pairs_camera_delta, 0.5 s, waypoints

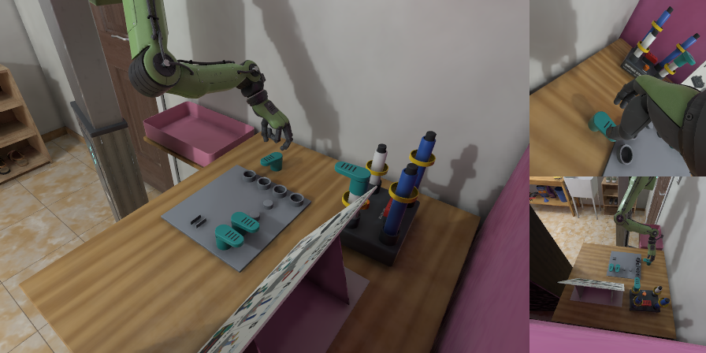R 32 -109 1045, -4 76 65, 84 38 -40, 49, tips 15 15 124, 24 79 125, 6 79 125, -10 40 66. Base. Camera 662, 0 -79 -61

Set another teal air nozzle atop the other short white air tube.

position x=+5 y=+3 z=+14 rotation rx=+3.2 ry=-4.3 rz=-5.7 grip=+1 thumb thumb_x=+0 thumb_y=+0 thumb_z=+0 index index_x=+0 index_y=+0 index_z=+0 middle middle_x=+0 middle_y=+0 middle_z=+0 ring ring_x=+0 ring_y=+0 ring_z=+0 | base forward=+0 left=+0 turn_left=+0.1
